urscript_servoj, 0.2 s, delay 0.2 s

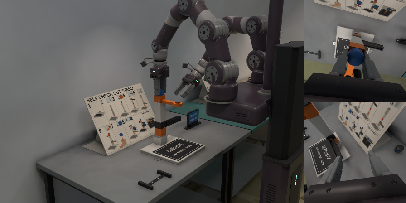R joints 12 11 67 73 -105 -49 -140, 475 -111 226, 30 68 -67, 92 -40 0, 67. L joints -11 18 18 102 0 40 -165, 431 113 290, 0 0 -100, 6 -100 0, 39. Torso joints 816. Base. Camera -547 1308 676, 63 -73 -27, -76 -65 -1
servoj([0.2088, 0.1868, 1.1684, 1.2729, -1.8380, -0.8539, -2.4488]) # right
rq_move(74) # right
servoj([-0.1988, 0.3204, 0.3213, 1.7881, 0.0019, 0.7056, -2.8793]) # left
rq_move(149) # left
set_torso([0.816])
set_base([0.000, 0.000, 0.0000])

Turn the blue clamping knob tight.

servoj([-0.2014, 0.3176, 0.3255, 1.7886, -0.0081, 0.7027, -2.5443]) # left
rq_move(122) # left
set_base([0.000, 0.000, -0.0001])
